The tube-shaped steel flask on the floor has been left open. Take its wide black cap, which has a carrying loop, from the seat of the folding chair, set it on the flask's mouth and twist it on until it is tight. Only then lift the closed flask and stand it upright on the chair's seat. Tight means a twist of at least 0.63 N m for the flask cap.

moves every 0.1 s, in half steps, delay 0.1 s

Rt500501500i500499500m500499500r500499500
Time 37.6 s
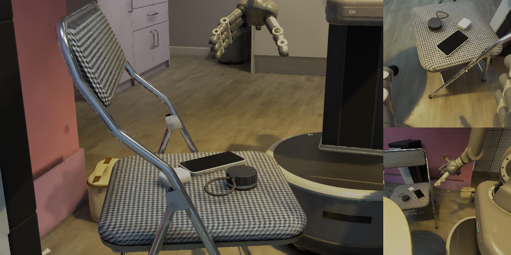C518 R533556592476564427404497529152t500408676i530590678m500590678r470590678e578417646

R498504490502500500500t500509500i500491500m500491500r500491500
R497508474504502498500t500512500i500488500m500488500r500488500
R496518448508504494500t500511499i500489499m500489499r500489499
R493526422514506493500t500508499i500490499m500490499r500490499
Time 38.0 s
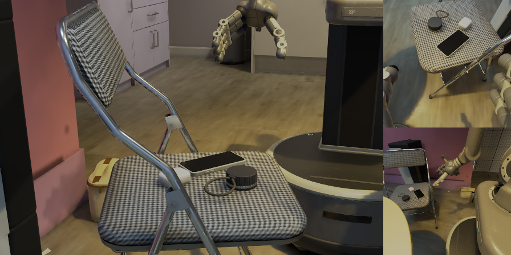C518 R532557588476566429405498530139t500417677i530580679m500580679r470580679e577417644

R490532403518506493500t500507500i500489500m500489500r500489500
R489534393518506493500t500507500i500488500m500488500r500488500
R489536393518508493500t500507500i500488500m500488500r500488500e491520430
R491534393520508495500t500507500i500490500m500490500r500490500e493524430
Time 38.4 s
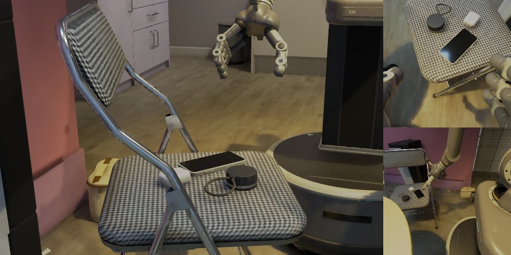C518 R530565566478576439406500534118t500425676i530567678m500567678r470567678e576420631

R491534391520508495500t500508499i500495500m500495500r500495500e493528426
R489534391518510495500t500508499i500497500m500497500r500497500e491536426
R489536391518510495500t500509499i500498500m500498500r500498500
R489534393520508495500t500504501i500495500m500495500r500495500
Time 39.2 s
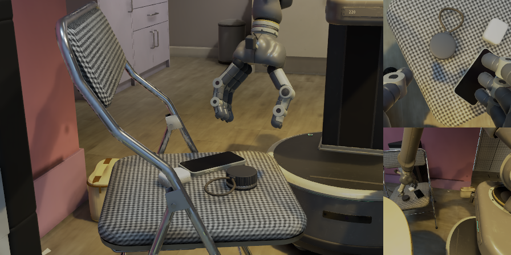C518 R526581522480591464410498544096t500437676i530557678m500557678r470557678e565441604

R496516446508504498500
R498510466506502500500
R497506484
hold
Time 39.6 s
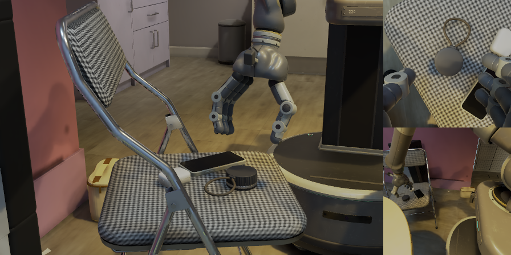C518 R525585509480594472412495547093t500441676i530558678m500558678r470558678e563450595

hold
hold
R500500500500502498500i500499500m500499500r500499500
R496510496506504494500t500504500i500495500m500495500r500495500
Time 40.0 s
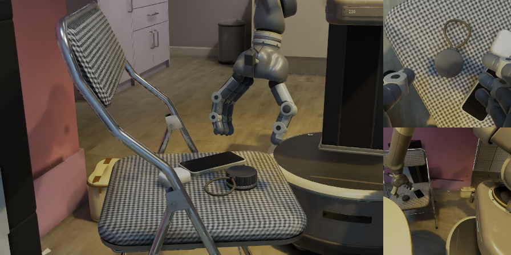C518 R525585509480594472412495547094t500440676i530558678m500558678r470558678e564451594

R490522494512504491500e462550504
R486536489521506483500t500504500e444584504
R481544487525508479500t500501500i500499500m500499500r500499500e446610490
R483554487525508479500t500508500i500496500m500496500r500496500e463620476
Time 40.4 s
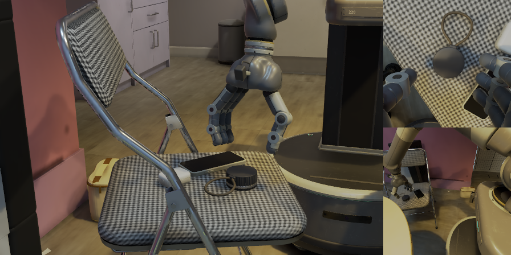C518 R522591508488598485414498551087t500443676i530553678m500553678r470554678e556461594

R484560489523508481500t500499500i500499500m500499500r500499500e481624467
R490558494517504489500t500506500i500496500m500496500r500496500e493602476
R496552498508502496500t500499500i500501500m500501500r500501500e494572492
R498534500e494540502
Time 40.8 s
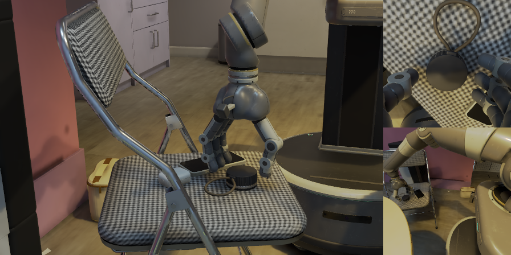C518 R520604506500600500416500555081t500446676i530551678m500551678r470551678e551487588

R498518500e494520506
R500508500e496510502
Re500500500
hold
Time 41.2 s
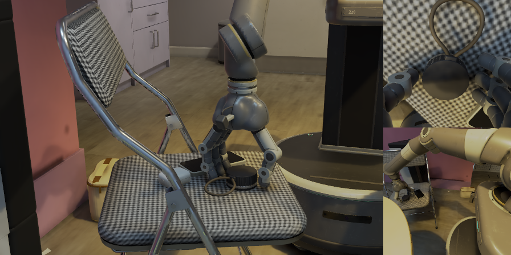C518 R520608506500600500416500555083t500446676i530552678m500552678r470552678e550494589

hold
Rt500502500i500497500m500497500r500497500
Rt500505500i500495500m500495500r500495500
hold
Rt500505500i500495500m500495500r500495500
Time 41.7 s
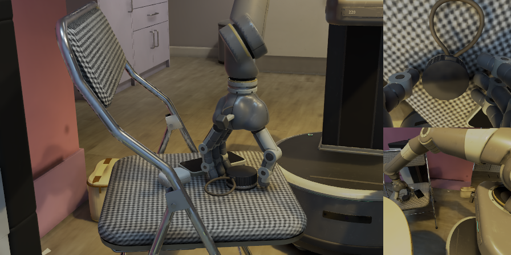C518 R520608506499600500416500555078t500448676i530549678m500549678r470549678e550493589

Rt500505500i500495500m500495500r500495500
Rt500505500i500495500m500495500r500495500
Rt500505500i500495500m500495500r500495500
Rt500505500i500495500m500495500r500495500
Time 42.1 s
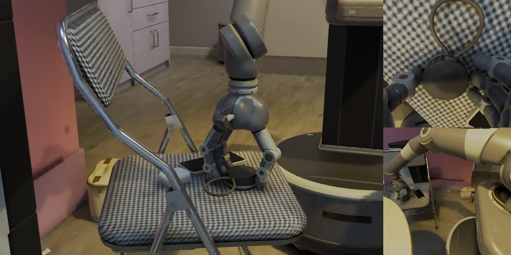C518 R520608506499600500416500555068t500453676i530544678m500544678r470544678e550493589

Rt500505500i500495500m500495500r500495500
Rt500505500i500495500m500495500r500495500
Rt500500499i500495500m500499500r500495500
Ri500495500m500501500r500495500
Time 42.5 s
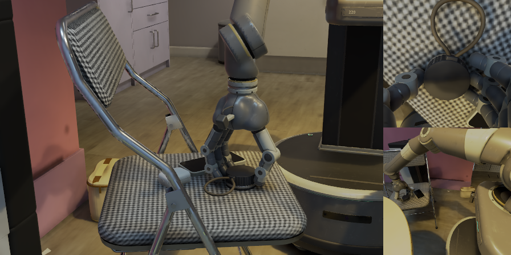C518 R520608506499600500416500555061t500456676i530539678m500541678r470539678e550493589

Ri500495500r500495500
Ri500495500r500495500
Ri500495500r500495500
Ri500495500r500495500
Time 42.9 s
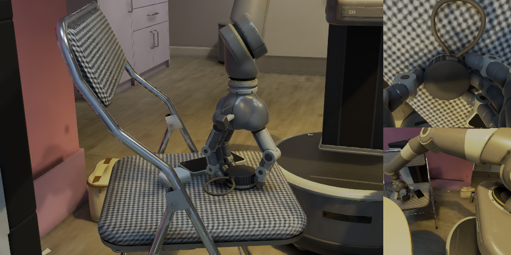C518 R520608506499600500416499555063t500455675i530533678m500542678r470533678e550493589

Ri500495500r500495500
Ri500495500r500495500
Ri500495500r500495500
Ri500501500r500495500
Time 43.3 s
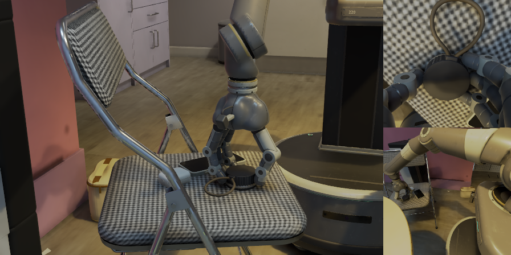C518 R520608506499600500416499555063t500455675i530528678m500542678r470527678e550493589

Ri500501500r500495500
Rt500503500i500498499m500498499r500499499
Rt500514498i500491498m500493499r500494498
Rt500524495i500486496m500488498r500489496
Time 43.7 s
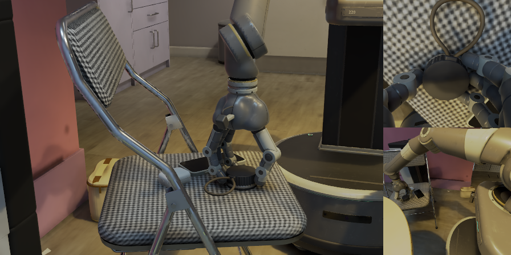C518 R520608506499600500416499555062t500455675i530528678m500541678r470525678e550493589

Rt500528493i500485496m500486498r500486496
R502486502498498500500e491490514
R504468504496496502500t500527493i500484495m500485497r500485495e483476527
R503436512492492508500e478438545
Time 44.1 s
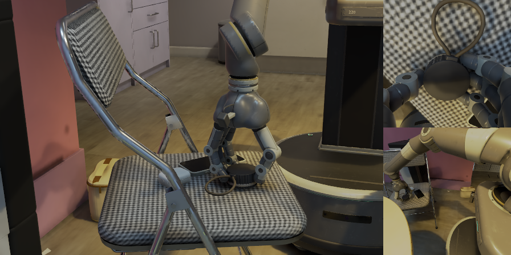C518 R520606506499600499416500554058t500458675i530527678m500539678r470524678e549492590

R509412520487486511500
R510406540487478513500
R511418563489472516500
R508440584493464516500
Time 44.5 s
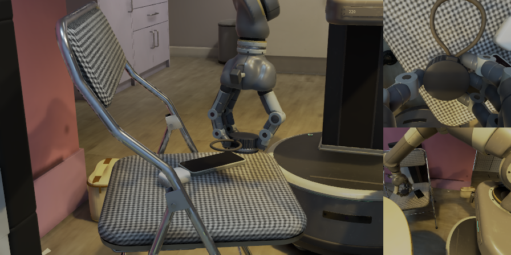C518 R522588513490599489410496542057t500458675i530526678m500539678r470524678e545474602

R507462602497458518500
R507482612501454520500e510424583
R507490616503454520500e519430575
R505494616505456518500
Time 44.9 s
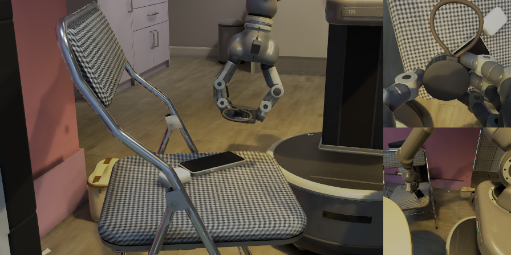C518 R523580536479596482402481511057t500458675i530526678m500539678r470524678e546453622

R501496618507456518500
R497496616509454520500
R491494616511454521500e521462575
R483494615511456521500e520470581
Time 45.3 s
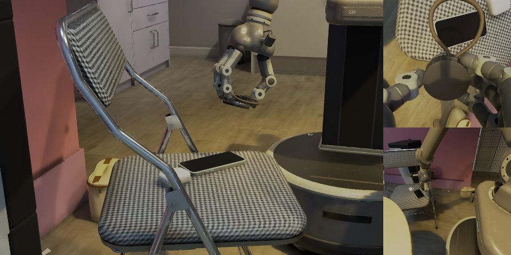C518 R522579561471593478409466476057t500458675i530526678m500539678r470524678e551440638

R475492613511456519500e523474579
R467490611513456519500e527474573
R459490608515456519500e529476563
R453490604517456517500e532476549
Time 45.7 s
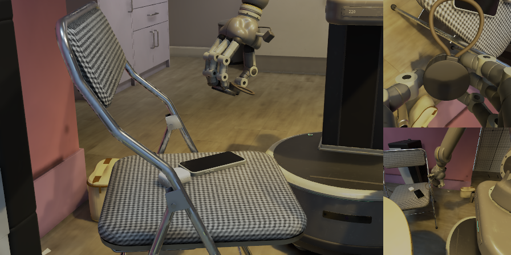C518 R516577586465590475429457444057t500458675i530526678m500539678r470524678e556434656

R445488602517458515500e535476532
R442488597519460513500e534472506
R442488597522460509500e531470473
R446488588522462507500e524472445
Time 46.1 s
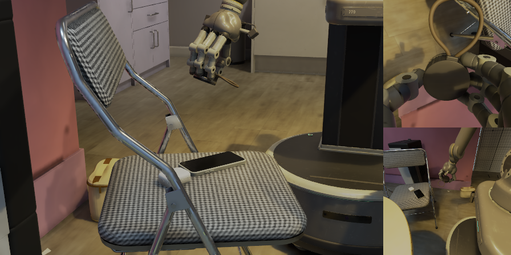C518 R504574609464590476457461419057t500458675i530526678m500539678r470524678e563429664

R451488576520466507500e517478433
R457490566520470505500e508488444
R454490582524466503500e502496448
R445488602530458503500e496502450
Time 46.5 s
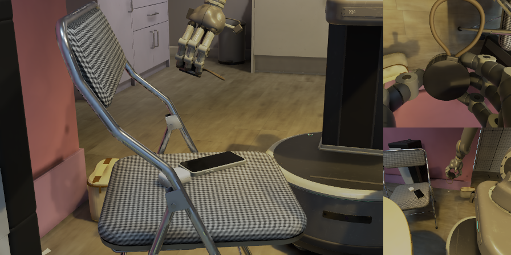C518 R495572622464591479476469408057t500458675i530526678m500539678r470524678e567424654

R444488600530458501500
R444490598530458497500
R444488598530458495500
R448488598530460493500
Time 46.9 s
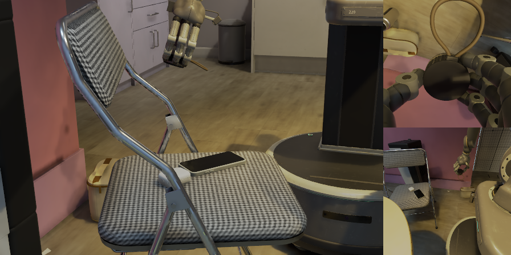C518 R481569647470595489512493401057t500458675i530526678m500539678r470524678e564426647

R452490586528464493500
R461492570522470495500
R472494553516478495500
R483496533512486497500
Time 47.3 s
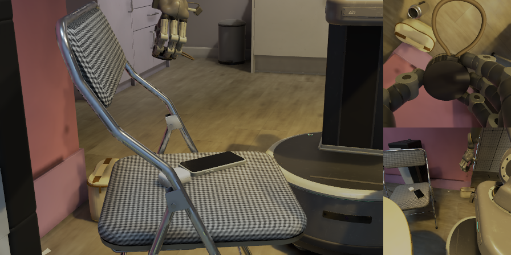C518 R472567665477597500538509408057t500458675i530526678m500539678r470524678e558432647

R489500516506492498500
R496498506
hold
R500500500502500502500
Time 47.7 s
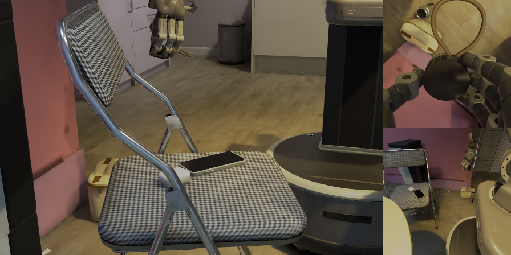C518 R470567668478598502543512410057t500458675i530526678m500539678r470524678e556434648

hold
R500500498500500500500
hold
R502500500
R502504500
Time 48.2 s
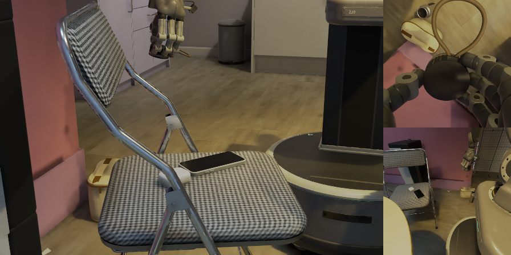C518 R470567668478597503543513411057t500458675i530526678m500539678r470524678e556434647

R500512500e500512504
R500522500e502524502
R500528500e502532500
R500534500e502536500
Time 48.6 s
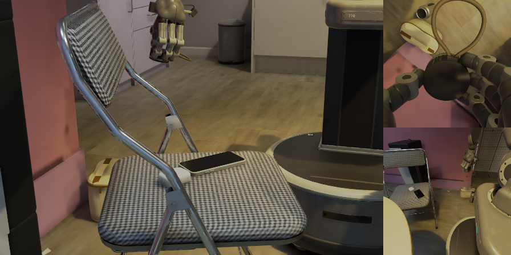C518 R470571668478597503543513411057t500458675i530526678m500539678r470524678e556436648

R500542500e498542500
R500550500e496544502
R500550500e496544502
R500542500e498542500
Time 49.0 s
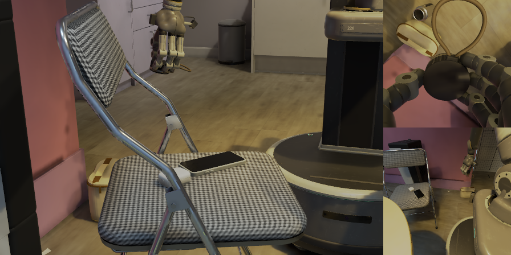C518 R470579668478597503543513411057t500458675i530526678m500539678r470524678e556445648

R500536500e502538500
R500538500e502540500
R502544500e500544500
R502544498e500544500
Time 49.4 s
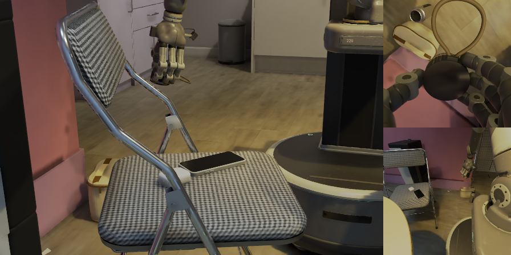C518 R470590668478597503543513411057t500458675i530526678m500539678r470524678e556455648

R500542500e500542500
R500540500e500540500
R500538500e500540500
R500540500e500540500
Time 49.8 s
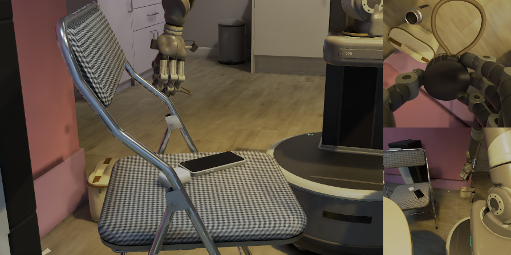C518 R470600668478597503543513411057t500458675i530526678m500539678r470524678e556464648

R500538500e500540500
R500540500e500542500
R500540500e500542500
R500542500e500542500
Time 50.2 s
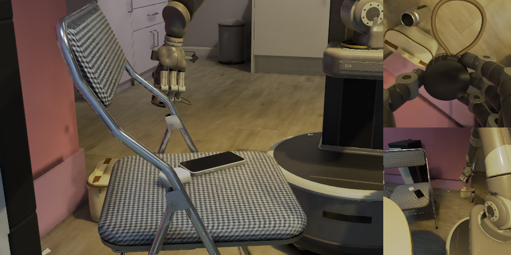C518 R470609668478597503543513411057t500458675i530526678m500539678r470524678e556473648

R500542500e500542500
R500542500e500542500
R500538500e500540500
R500538500e500538500
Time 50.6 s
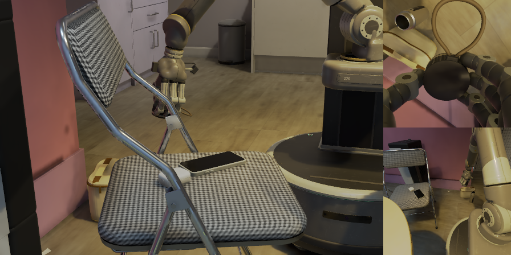C518 R470618668478597503543513411057t500458675i530526678m500539678r470524678e556483648

R500538500e500538500
R502538500e500540500
R502540500e500540500
R500540500e500540500
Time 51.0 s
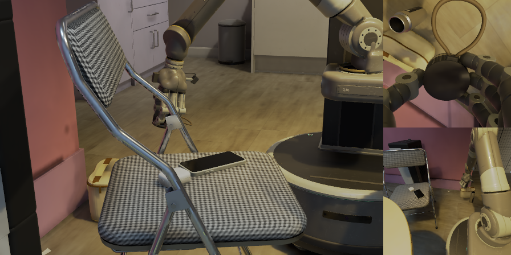C518 R470627668478597503543513411057t500458675i530526678m500539678r470524678e556491648

R500538500e500540500
R500538500e500540500
R500538500e500540500
R500536500e502538498
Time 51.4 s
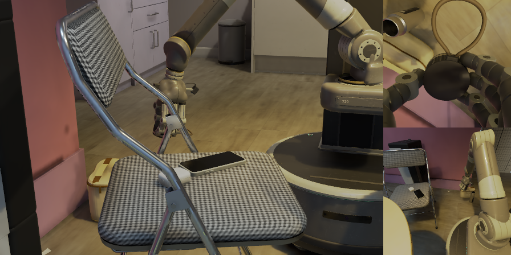C518 R470636668478597503543513411057t500458675i530526678m500539678r470524678e556500648

R500530500e504536498
R500522500e504528498
R500512500e502516500
Re500506500
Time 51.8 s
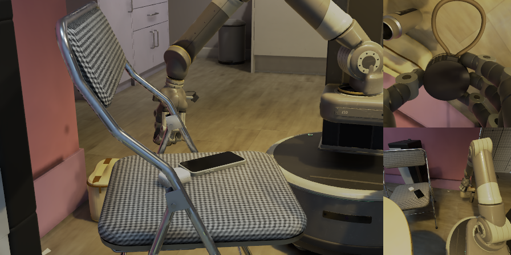C518 R470641668478597503543513411057t500458675i530526678m500539678r470524678e556508648

hold
Ri500485496r500486496
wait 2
R493500512500496498500
R487500527500492494500
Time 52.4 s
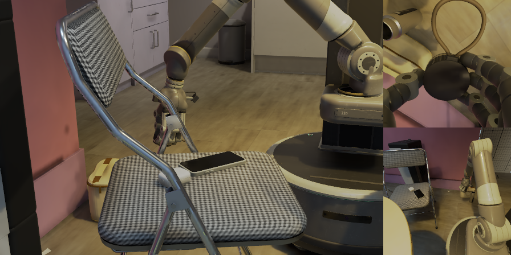C518 R470642668478597503543512411057t500458675i530526678m500539678r470524678e556508648

R474498551500486490500
R463498568503480488500
R456498580503476488500
R456498582501476486500e465558571
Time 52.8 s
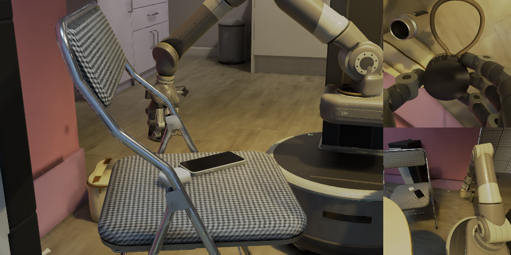C518 R465641679484599502553510416057t500458675i530526678m500539678r470524678e551514654

R456496584499476486500e468566587
R456496582499478488500e472574585
R467498565500484492500e479564561
R476500543500488494500e488554550
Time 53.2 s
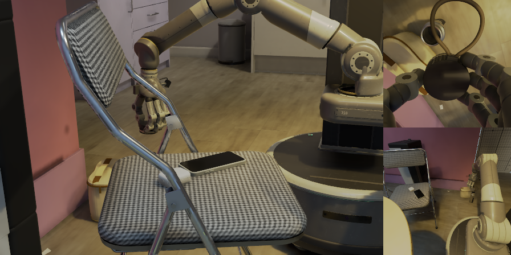C518 R454641699496600500569503428057t500458675i530526678m500539678r470524678e544529671

R479498531500488494500e495554558
R483500529500490496500e499554566
R487498525500492498500e503550562
R491498522e504538544
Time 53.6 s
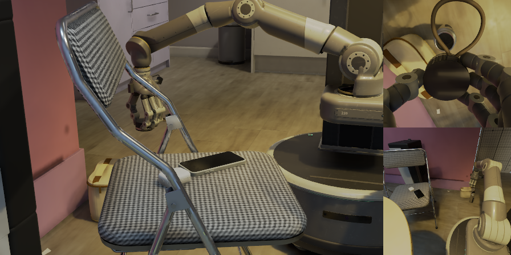C518 R450641706500600499575499434057t500458675i530526678m500539678r470524678e542542684

R495498512500500500500
hold
hold
R500500500
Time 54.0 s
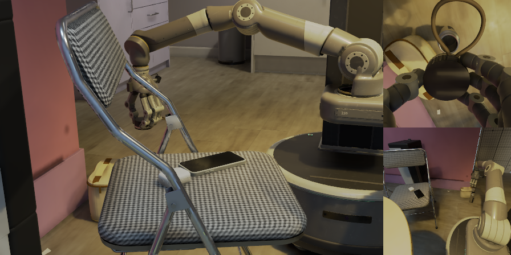C518 R449640708501600499576499435057t500458675i530526678m500539678r470524678e543547689

hold
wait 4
R502518500504500496500
R504540500508500492500
R504562498510500490500
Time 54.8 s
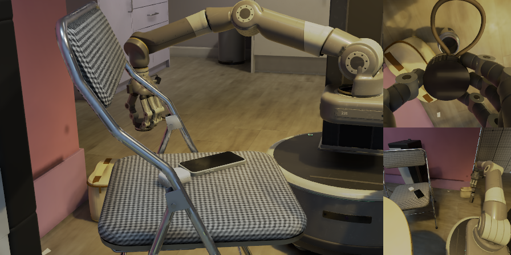C518 R450643708502600501576499435057t500458675i530526678m500539678r470524678e542548689

R506570502512500491500
R506572500513500489500
R506564502512500491500
R504552500512500493500
